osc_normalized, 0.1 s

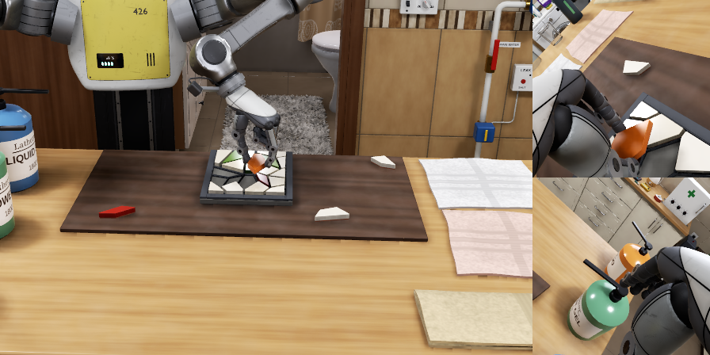R 614 -239 321, 0 0 -100, 100 0 0, 104, tips 9 -10 133, 25 112 135, 7 113 135, -11 113 131. L 660 273 80, 0 1 -100, -50 -87 0, 18, tips 15 -28 134, 16 -76 135, 7 -48 68, -11 -46 61. Base. Camera 2103 88 733, -89 13 -43, 13 99 1

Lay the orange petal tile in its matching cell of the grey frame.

[0.000, 0.000, 0.000, 0.000, 0.000, 0.000, -1.00, 0.000, 0.000, 0.000, 0.000, 0.000, 0.000, 0.000, 0.000, 0.000, 0.000, 0.000, 0.000, 0.003, -0.031, -0.031, 0.000, 0.002, -0.009, 0.95, 0.000, 0.000, 0.000, 0.000, 0.000, 0.000, 0.000, 0.000, 0.000, 0.000, 0.000, 0.000, 0.000, 0.000, 0.000]
